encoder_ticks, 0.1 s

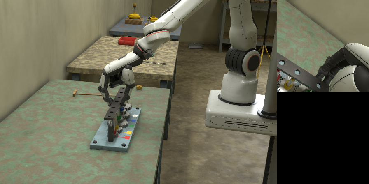R joints -45 9 116 -54 37 64, 512 357 113, -1 2 -100, 100 9 0, 24, tips 22 43 177, 34 88 178, 9 88 177, -15 61 79, -31 59 73. Torso joints 497. Base. Camera 144 1722 628, 19 -93 -32, -97 -22 5
1541,2151,3372,1436,2467,2774,24,22,43,177,34,88,178,9,88,177,-15,61,79,-31,59,73,497,0,0,2048

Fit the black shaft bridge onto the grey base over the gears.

1539,2146,3382,1434,2464,2789,9,24,71,167,32,73,173,9,76,173,-15,61,79,-30,59,73,497,0,0,2048
